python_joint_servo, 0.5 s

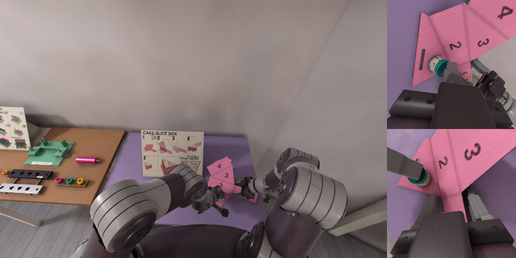R joints 33 35 77 59 69 36 -163, 368 -246 22, 24 50 -83, 89 -45 -1, 62. L joints -50 36 74 63 -3 -39 85, 347 -166 48, 43 -57 -70, 34 -61 71, 0. Torso joints 777. Base. Camera 19 -5 881, 69 -4 -73, -5 -100 0
right.servo_j([0.584, 0.606, 1.338, 1.028, 1.200, 0.633, -2.838])
right.gripper.move(0.062)
left.servo_j([-0.873, 0.635, 1.286, 1.108, -0.054, -0.684, 1.484])
left.gripper.move(0.000)
torso.move(0.777)
base.move(0.000, 0.000, 0.000)

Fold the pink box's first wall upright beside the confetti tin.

right.servo_j([0.593, 0.484, 1.420, 1.098, 1.247, 0.621, -2.893])
left.servo_j([-0.879, 0.673, 1.274, 1.086, -0.034, -0.651, 1.464])
torso.move(0.776)
base.move(0.000, 0.000, 0.001)
